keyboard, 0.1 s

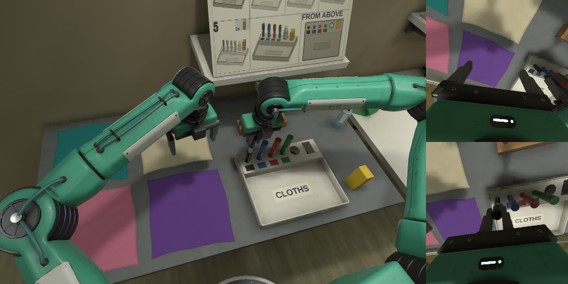R 165 635 450, -2 100 8, 96 0 26, 20. L -18 593 402, 0 100 0, 90 0 43, 110. Base. Camera 1601, 5 82 57, 100 -6 0

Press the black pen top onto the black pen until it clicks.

R> f2 x20
